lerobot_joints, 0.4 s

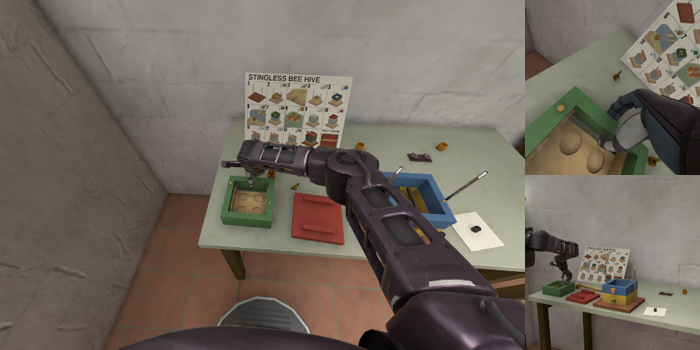R joints 73 1 -104 62 57 -62 75, 546 80 52, -24 0 -97, 97 -1 -24, 33, tips 13 16 104, 20 62 105, 5 62 105, -8 34 55, -18 33 50. Torso joints 752. Base. Camera 126 5 645, 60 5 -80, 8 -100 0
{"j1.pos": 72.5, "j2.pos": 0.9, "j3.pos": -103.7, "j4.pos": 61.6, "j5.pos": 56.8, "j6.pos": -61.9, "j7.pos": 74.8, "grip.pos": 41, "thumb_x.pos": 12.6, "thumb_y.pos": 16.5, "thumb_z.pos": 104.2, "index_x.pos": 20.0, "index_y.pos": 62.3, "index_z.pos": 105.3, "middle_x.pos": 5.2, "middle_y.pos": 61.7, "middle_z.pos": 104.7, "ring_x.pos": -8.1, "ring_y.pos": 33.6, "ring_z.pos": 55.2, "little_x.pos": -18.3, "little_y.pos": 32.5, "little_z.pos": 50.5, "t1.pos": 752.2, "forward.pos": 0.0, "left.pos": 0.0, "turn_left.pos": 0.0}

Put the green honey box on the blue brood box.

{"j1.pos": 71.5, "j2.pos": 0.5, "j3.pos": -103.9, "j4.pos": 60.2, "j5.pos": 56.1, "j6.pos": -60.9, "j7.pos": 74.7, "grip.pos": 41, "thumb_x.pos": 12.7, "thumb_y.pos": 16.2, "thumb_z.pos": 104.2, "index_x.pos": 20.0, "index_y.pos": 62.0, "index_z.pos": 105.4, "middle_x.pos": 5.2, "middle_y.pos": 61.9, "middle_z.pos": 104.8, "ring_x.pos": -8.1, "ring_y.pos": 33.4, "ring_z.pos": 55.4, "little_x.pos": -17.6, "little_y.pos": 32.5, "little_z.pos": 50.1, "t1.pos": 752.3, "forward.pos": 0.0, "left.pos": 0.0, "turn_left.pos": 0.0}
